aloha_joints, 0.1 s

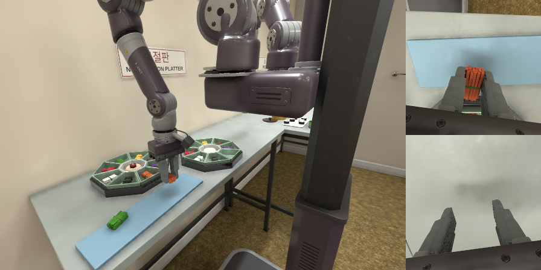R joints 41 39 21 114 -2 5 -46, 301 -399 155, 0 -1 -100, -12 99 -1, 55. L joints 18 42 49 114 1 -25 -27, 233 246 70, 0 1 -100, 15 99 1, 26. Torso joints 899. Base. Camera -167 553 372, 61 -72 -33, -77 -63 -4
[0.314, 0.726, 0.858, 1.994, 0.012, -0.441, -0.476, 0.27, 0.718, 0.685, 0.363, 1.990, -0.034, 0.094, -0.803, 0.58, 0.899, 0.000, 0.000, 0.000]

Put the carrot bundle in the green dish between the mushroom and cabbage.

[0.022, 0.688, 0.886, 2.044, -0.005, -0.482, -0.125, 0.26, 0.719, 0.685, 0.362, 1.991, -0.029, 0.095, -0.808, 0.58, 0.899, 0.000, 0.000, 0.000]
